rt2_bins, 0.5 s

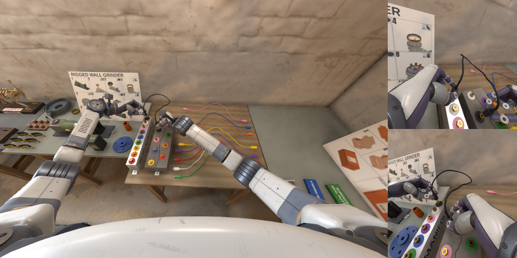R 596 199 107, 3 76 -65, 100 -4 0, 2, tips 17 35 124, 19 59 126, 6 45 63, -11 43 56, -22 42 51. L 671 294 126, -3 -77 -64, -100 4 0, 3, tips 15 -34 124, 16 -59 125, 7 -45 63, -10 -43 56, -22 -41 51. Base. Head 0 52. Camera 126 0 655, 62 0 -78, 0 -100 0

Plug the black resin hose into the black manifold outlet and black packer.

0 128 128 120 124 124 128 255 128 128 128 128 127 127 128 128 128 128 128 128 128 128 128 127 128 121 121 132 128 255 128 127 127 128 129 128 128 128 128 128 128 128 128 128 128 128 128 128 128 128
